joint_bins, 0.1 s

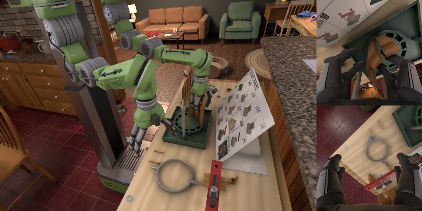R joints 24 0 87 23 124 143 46, 510 -391 231, 0 0 -100, 60 80 0, 126, tips 18 -74 147, 18 74 147, -18 74 147, -18 -74 147. L joints -23 32 40 23 38 -116 122, 605 -24 124, 0 0 -100, -49 -87 0, 51, tips 18 34 147, 18 -34 146, -18 -14 147, -18 15 147. Torso joints 745. Base. Camera 716 -755 668, -35 74 -58, 93 35 -11

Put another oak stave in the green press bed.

128 128 128 128 128 128 128 255 128 128 128 128 128 128 128 128 128 128 128 128 128 130 137 124 134 117 128 116 128 127 128 128 129 128 128 124 128 128 132 128 128 128 128 128
